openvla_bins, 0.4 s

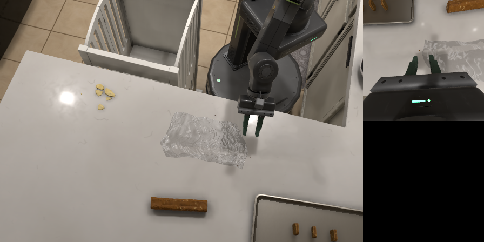R 229 35 1189, -8 87 48, -99 -10 3, 30. Camera 1212, -1 -36 -93

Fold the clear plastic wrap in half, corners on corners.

113 150 151 134 119 98 70
